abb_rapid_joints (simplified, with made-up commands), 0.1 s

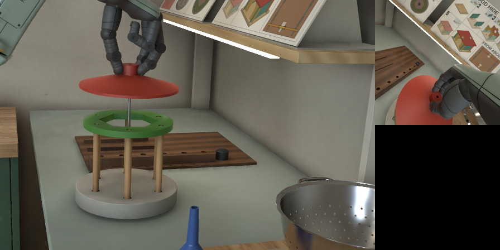R joints 31 12 134 11 -110 -10, 501 -191 272, 0 0 -100, 97 -24 0, 22, tips 19 34 149, 31 75 150, 9 75 150, -13 52 67. Torso joints 814. Base. Camera -92 -1070 436, 62 74 -25, 77 -63 5
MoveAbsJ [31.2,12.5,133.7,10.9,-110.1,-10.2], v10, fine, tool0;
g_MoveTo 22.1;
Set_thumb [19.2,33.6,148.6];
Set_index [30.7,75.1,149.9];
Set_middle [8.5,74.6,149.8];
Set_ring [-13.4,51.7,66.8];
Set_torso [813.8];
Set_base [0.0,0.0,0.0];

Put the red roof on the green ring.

MoveAbsJ [30.8,11.1,133.8,10.1,-107.9,-10.7], v60, fine, tool0;
g_MoveTo 7.4;
Set_thumb [21.0,50.6,144.3];
Set_index [28.8,64.9,146.8];
Set_middle [8.4,68.2,147.4];
